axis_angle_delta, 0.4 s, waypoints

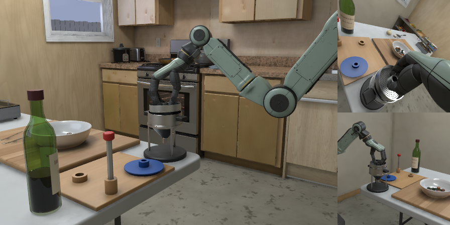R 614 292 197, -2 3 -100, 76 65 0, 20, tips 21 37 148, 28 74 149, 5 77 150, -16 71 145. Camera -214 1046 403, 72 -67 -21, -68 -73 -1

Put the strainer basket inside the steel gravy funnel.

position: 0.0 0.0 -2.6; rotation: -0.19 -0.98 -0.01 2.3; gripper: 0.5; thumb: 0.1 1.5 -0.5; index: -0.1 -0.8 -0.3; middle: 0.0 -0.7 -0.2; ring: 0.0 0.1 0.0
